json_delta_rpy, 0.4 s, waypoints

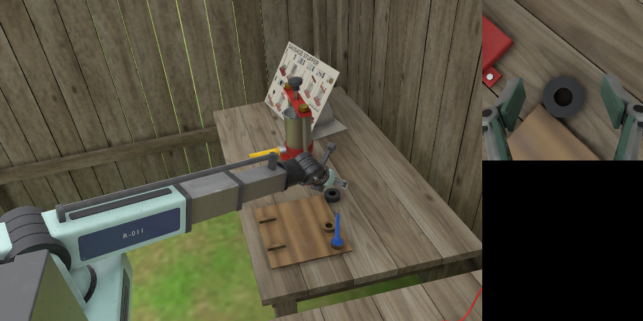R 448 -739 59, 48 -51 -72, -73 -68 0, 76. Base. Camera -569 -367 936, 82 -7 -57, -17 -98 -13

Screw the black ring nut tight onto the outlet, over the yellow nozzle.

{"arm": {"position": {"x": 5.1, "y": -5.7, "z": -45.5}, "rotation": {"roll": 0.0, "pitch": 0.1, "yaw": -4.7}}}
